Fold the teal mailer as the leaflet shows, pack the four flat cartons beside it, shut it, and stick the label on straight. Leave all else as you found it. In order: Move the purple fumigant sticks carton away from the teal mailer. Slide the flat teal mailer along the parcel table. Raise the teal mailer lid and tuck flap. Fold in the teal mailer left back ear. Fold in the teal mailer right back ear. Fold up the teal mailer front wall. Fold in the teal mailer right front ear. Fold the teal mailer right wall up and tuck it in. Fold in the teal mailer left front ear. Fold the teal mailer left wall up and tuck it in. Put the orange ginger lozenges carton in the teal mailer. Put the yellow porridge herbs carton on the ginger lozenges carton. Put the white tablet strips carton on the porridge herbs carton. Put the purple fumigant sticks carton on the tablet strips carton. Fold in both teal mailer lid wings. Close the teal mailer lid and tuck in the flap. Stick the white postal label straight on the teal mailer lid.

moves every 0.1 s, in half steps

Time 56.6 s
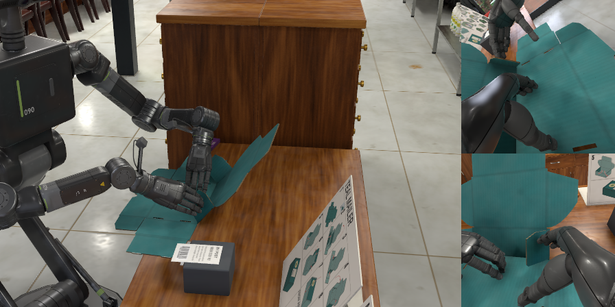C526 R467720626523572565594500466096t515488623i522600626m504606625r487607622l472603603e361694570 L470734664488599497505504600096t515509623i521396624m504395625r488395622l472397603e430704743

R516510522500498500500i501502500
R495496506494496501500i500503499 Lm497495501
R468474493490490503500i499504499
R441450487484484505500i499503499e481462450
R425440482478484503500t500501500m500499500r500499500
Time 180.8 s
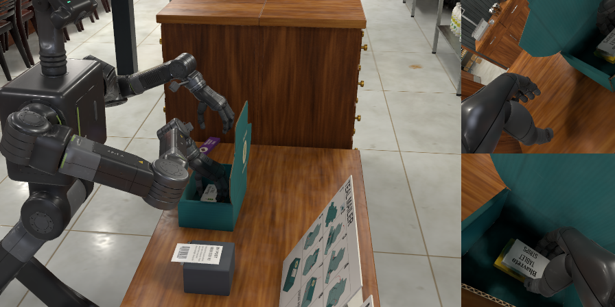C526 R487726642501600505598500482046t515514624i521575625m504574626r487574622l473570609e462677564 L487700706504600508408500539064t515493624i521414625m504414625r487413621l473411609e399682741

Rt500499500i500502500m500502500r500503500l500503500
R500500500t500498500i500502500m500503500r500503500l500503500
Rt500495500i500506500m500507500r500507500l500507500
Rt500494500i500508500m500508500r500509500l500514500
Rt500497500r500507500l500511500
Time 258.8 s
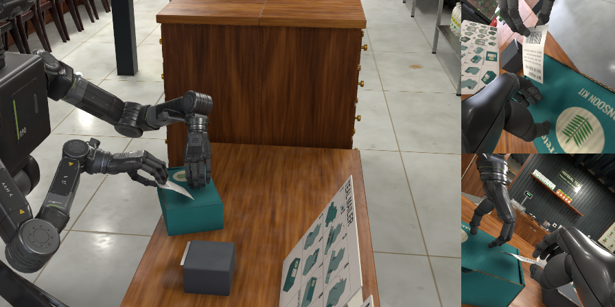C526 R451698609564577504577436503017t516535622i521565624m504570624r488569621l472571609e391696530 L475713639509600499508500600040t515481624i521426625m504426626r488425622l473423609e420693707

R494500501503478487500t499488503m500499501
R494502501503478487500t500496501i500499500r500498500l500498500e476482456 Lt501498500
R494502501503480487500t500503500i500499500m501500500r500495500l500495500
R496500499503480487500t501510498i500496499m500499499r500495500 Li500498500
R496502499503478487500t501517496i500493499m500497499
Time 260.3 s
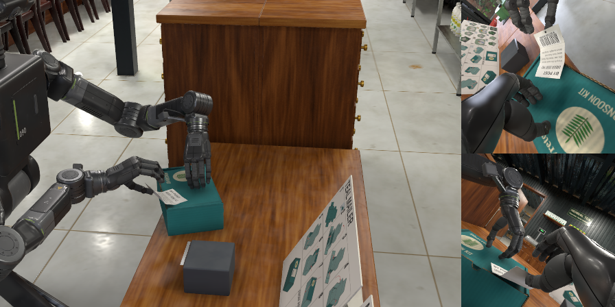C526 R450699610573562530557421523033t514518626i521566626m504566625r488566621l473568609e378690513 L475713639509600499508500600040t515481624i521426625m504426626r488425622l473423609e420693707

R498498499t501504499 Lt500498501i500498501
Rt501506499
Rt501506499
Rt500506499 Li500497500
Rt500505500
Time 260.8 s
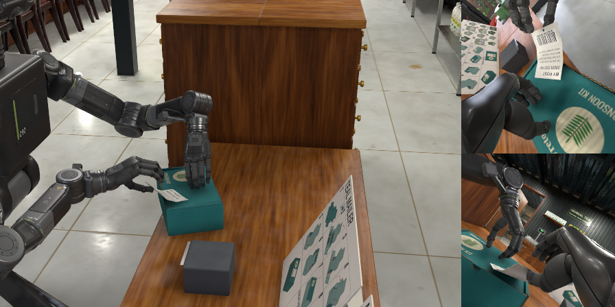C526 R449699610573562530557421523026t515525624i521565626m504566625r488566621l473568609e378690513 L475713639509600500508500600039t515480625i521426626m504426626r488425622l473423609e421693707

Rt500504500 Lt501498499
Rt500503500
Rt500503500
Li500499500
Rt500501500
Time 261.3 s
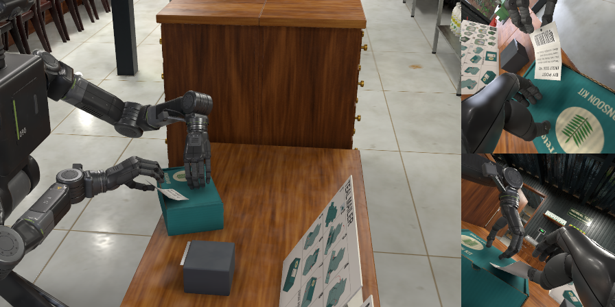C526 R449699610573562530557421523021t515530625i521565626m504566625r488566621l473568609e378690513 L475713639509600499508500600040t515481624i521425625m504426626r488425622l473423609e420693707

hold
R500492500t500499500
R502472501502504494500e510496503 Li501500500
R506450502503506490500e517496508 Li501500500
R506438505505508486500t500499499e521498512 Li500501500
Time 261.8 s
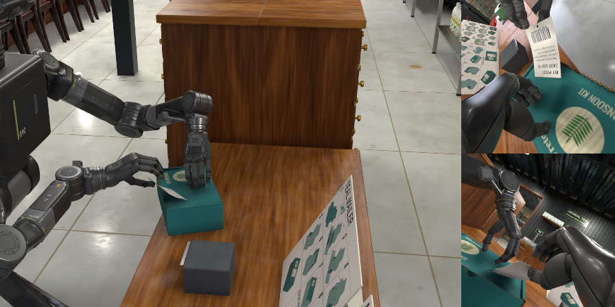C526 R450694610575559529555419521021t515529625i521565626m504566625r488566621l473568609e379690514 L475713639509600500508500600040t515481624i521425625m504426626r488425622l473423609e420693707

R508440506504510488500
R515452514503514490500
R526466522502518491500t499499500 L502508501500502500500
R538480532501522493500 L513508503500506500500
R546492538501524496500 L526508505500510500500
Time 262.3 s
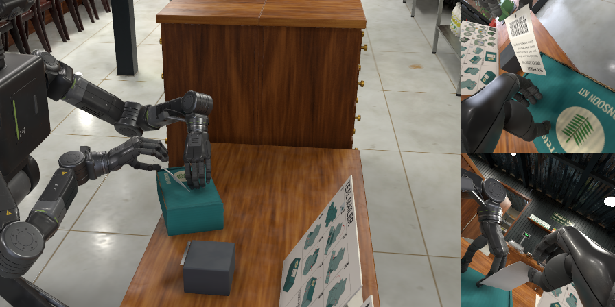C526 R455684613583552521551415513022t515528624i521565626m504566625r488566621l473568609e387693523 L475713639509600499509500600040t517481624i521425625m504426626r488425622l473423609e421693706

R548496542501526496500t500499501 L536508505500512500500i500501500
R548498542501526496500e547524590 L539508508500512500500
R548496542501526496500 L541508506500512500500t496501500i499502500
R548496542500526497500 L539508508500512500500t495503500
R548498542500526497500t501501500 L538508507500512500500t495504500
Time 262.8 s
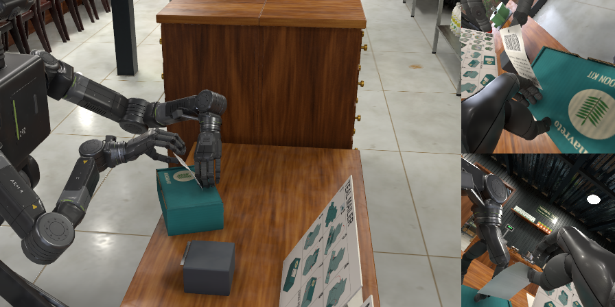C526 R466683622587550503550413502023t514527625i521565626m504566625r488566621l473568609e398699544 L483713640508600498519500598035t518476624i521426625m504426626r488425622l473423609e426688702

R548498542501526496500 L538510507501512498500t494505500
R548496542501526496500 L538510507501512498500t495506501
R543496539501522496500 L535510507501512498500t497504501
R527496524500514497500 L524510506t501501500
Re511492516 Lt502499500
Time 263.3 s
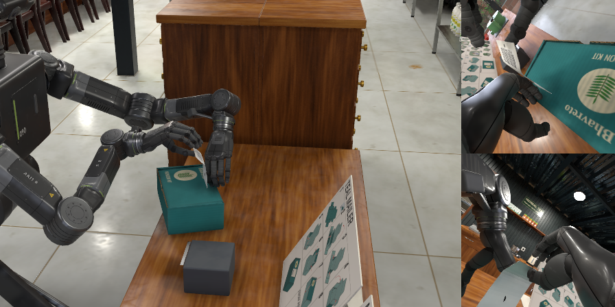C526 R476683631587547487547412493023t515528625i521565626m504566625r488566621l473568609e403700563 L491712641508600496528501596042t513482624i521425625m504426626r488425622l473423609e431682697

hold
Rt500501499
Lt501499500
hold
Li499502501
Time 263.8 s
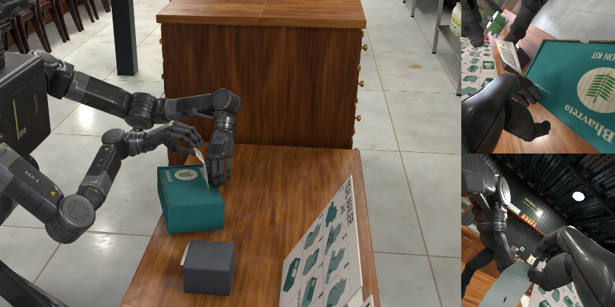C526 R476683631587547487546412493022t515529624i521565626m504566625r488566621l473568609e404699563 L491712641508600496528501596040t515481624i521425625m504426626r488425622l473423609e431682697

hold
L502510501
Rt500500501 L504502501503500500500
L508490503
L511478511
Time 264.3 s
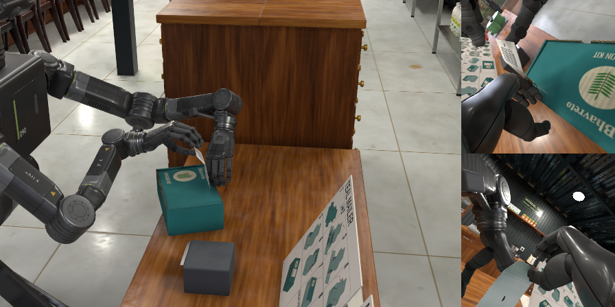C526 R477683631587547487546412493022t515529624i521565626m504566625r488566621l473568609e404699563 L492712641508600497528501596040t515481624i520426626m504426626r488425622l473423609e431681696

L514466521498500499500i500501499
Rt500499500 L514462534i501499499
L510462543500496500500
Rt499499500 L494468551500484500500
L470476558497470500500
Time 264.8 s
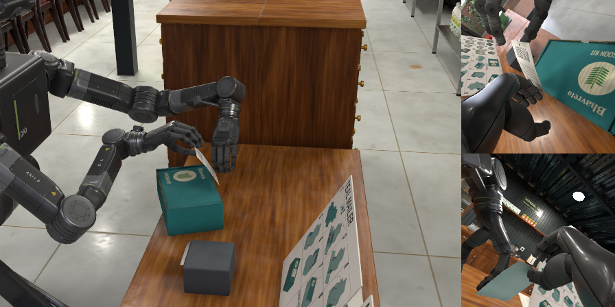C526 R477683631587547487546412493023t515528625i521565626m504566625r488566621l473568609e404699563 L495705649508600496525502597040t515481624i521426625m504426626r488425622l473423609e432678701

L454484563496460499500
L450484565493456499500
L451484563494456501500
Rt500500499 L452484562494456501500
L452484562494456501500e433518580
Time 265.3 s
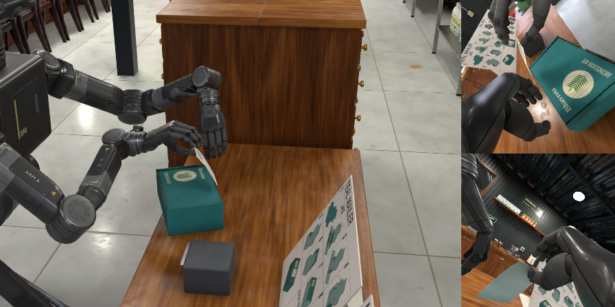C526 R477683631587547487546412493023t514528625i521565626m504566625r488566621l473568609e404699563 L484701664510599495491506599040t515481624i521426625m504426626r488425622l473423609e418687720

L452484559494458501500
Rt501500500 L465488541497472500500
L484494518499486502500
L497498500
Rt500501500
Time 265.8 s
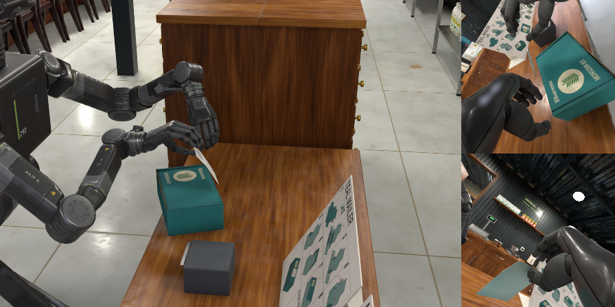C526 R477683631587547487546412493023t515528624i521565626m504566625r488566621l473568609e404699563 L478699673511599494471508595040t515481624i521426625m504426626r488425622l473423609e409689730

hold
hold
Rt500500501
hold
hold
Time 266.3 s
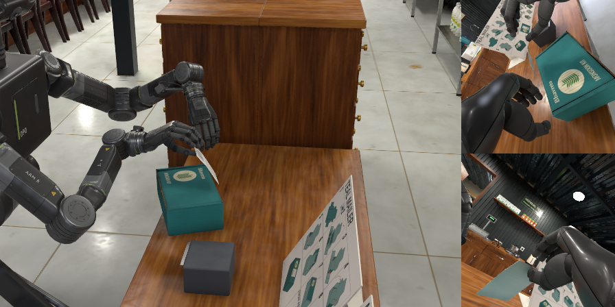C526 R477683631587547487546412493022t515528625i521565626m504566625r488566621l473568609e404699563 L478699673510599494471508595040t515481624i521426625m504426626r488425622l473423609e409689730

hold
hold
R482510504498496499500
R467522507497494500500
R463534509497492500500t500500499
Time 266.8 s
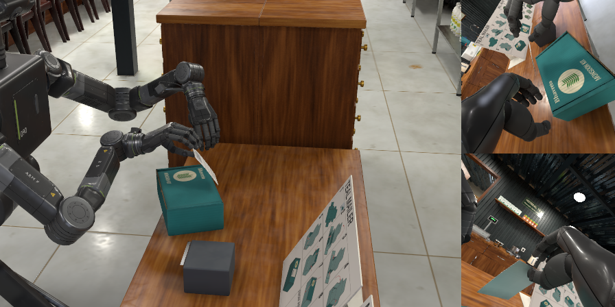C526 R474685631588547488546412495022t515528625i521565626m504566625r488566621l473568609e403701562 L478699673510599495471508595040t515481624i521426625m504426626r488425622l473423609e409689730

R471534505
R476532502
R475530496
R475526493
R473528492
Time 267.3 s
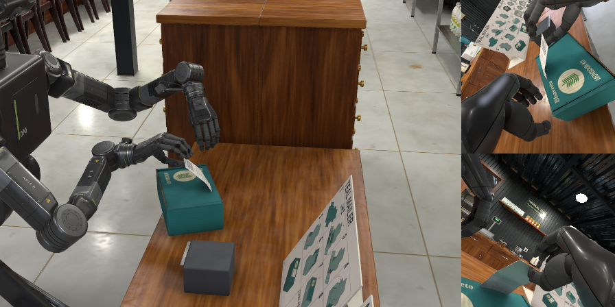C526 R468693632588547490547412496022t515529624i521565626m504566625r488566621l473568609e398705561 L478699673510599495471508595040t515481624i521426625m504426626r488425622l473423609e409689730

R475526493t499499500e487508490
R475530493
R479530494
R481534495t500500501
R484534495
